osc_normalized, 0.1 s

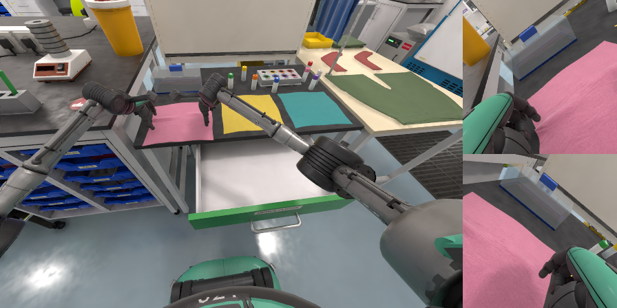R 672 17 854, 12 6 -99, 99 10 12, 42, tips 15 6 124, 15 83 125, 6 43 74, -10 40 66, -21 39 60. L 664 216 856, 14 -7 -99, -99 0 -14, 37, tips 15 -13 124, 15 -88 126, 6 -43 74, -10 -40 65, -21 -39 59. Base. Head -8 42. Camera 154 -11 1249, 61 -10 -78, -14 -99 2

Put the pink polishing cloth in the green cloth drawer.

[0.019, -0.005, -0.002, 0.005, 0.021, -0.006, 0.25, 0.001, 0.015, 0.001, 0.001, -0.028, 0.000, 0.000, 0.000, 0.000, 0.000, 0.003, -0.010, -0.002, -0.001, -0.009, 0.026, -0.003, -0.005, -0.002, 0.025, 0.003, 0.18, 0.000, 0.000, 0.000, 0.002, 0.006, -0.003, 0.000, 0.000, 0.000, 0.000, 0.000, 0.000, 0.000, 0.000, 0.000, 0.000, 0.000, 0.000, 0.000, 0.000]
